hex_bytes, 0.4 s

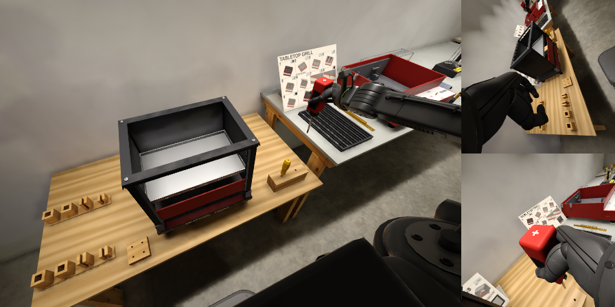R 270 354 572, -69 52 50, 62 7 78, 20, tips -4 20 100, 17 52 103, 4 53 104, -10 67 102, -25 67 91. L -573 365 -40, -12 98 13, -63 3 -77, 8, tips 14 -25 90, 14 -55 92, 5 -37 62, -8 -33 55, -18 -33 50. Base. Head -23 49. Camera 857, 0 75 66, 100 0 0

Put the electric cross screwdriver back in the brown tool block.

51191E982733808869F4F80080080080383A8238008008008008008008008008007FD7FD802800800800E49800800800800800800800800800800800800800800800800800800800800
